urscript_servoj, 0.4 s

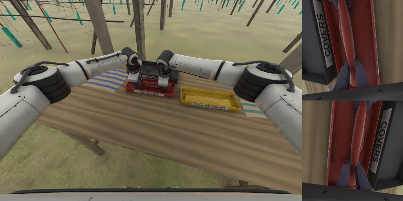R joints 85 11 -95 63 -113 74 -21, 657 -83 28, 38 -8 -92, 90 -20 39, 15. L joints 84 11 -92 52 75 -64 -57, 692 76 27, 38 -8 -92, -90 20 -39, 15. Torso joints 356. Base. Head 0 49. Camera 148 0 472, 66 0 -75, 0 -100 0
servoj([1.4873, 0.1967, -1.6497, 1.0917, -1.9777, 1.2832, -0.3751]) # right
rq_move(225) # right
servoj([1.4648, 0.1885, -1.6028, 0.9090, 1.3037, -1.1187, -1.0010]) # left
rq_move(225) # left
set_torso([0.356])
set_base([0.000, 0.000, 0.0000])
set_head([0.0001, 0.8511])

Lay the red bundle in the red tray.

servoj([1.4831, 0.1945, -1.6562, 1.0902, -1.9914, 1.2728, -0.3687]) # right
rq_move(240) # right
servoj([1.4586, 0.1893, -1.6054, 0.9100, 1.2923, -1.1023, -0.9953]) # left
rq_move(239) # left
set_base([0.000, 0.000, -0.0002])
set_head([0.0018, 0.8512])
